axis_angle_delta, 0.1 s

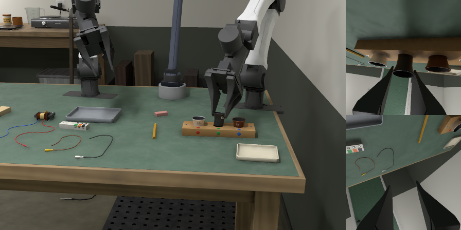R 356 -112 163, 60 48 -64, -40 87 28, 46. L 334 223 56, 70 -20 -68, 27 96 -1, 36. Camera 1456 372 417, -92 -23 -31, -25 97 0

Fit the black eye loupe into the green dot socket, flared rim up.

right position: 0.0 0.0 0.0
left position: 0.1 0.0 -0.3; rotation: 0.34 0.93 -0.10 1.2; gripper: 2.6
